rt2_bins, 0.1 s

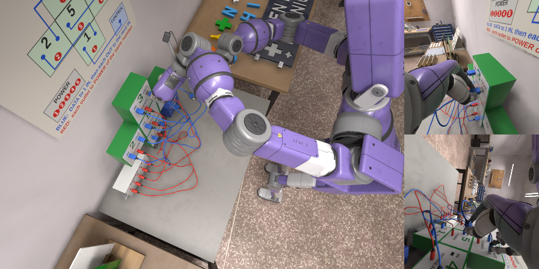R 575 59 298, 70 49 -52, -56 83 2, 3, tips 16 34 124, 17 59 126, 7 45 63, -10 43 55. L 679 149 383, 51 1 -86, -1 -100 -2, 3, tips 16 -33 124, 16 -58 126, 7 -45 63, -10 -43 56. Base. Camera 376 478 1094, 13 -33 -93, -93 -36 -1

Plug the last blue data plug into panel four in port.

0 128 128 128 128 128 128 255 128 128 128 128 128 128 128 128 128 128 128 128 128 128 128 127 127 128 254 129 123 125 129 133 125 128 128 128 128 128 128 128 128 128
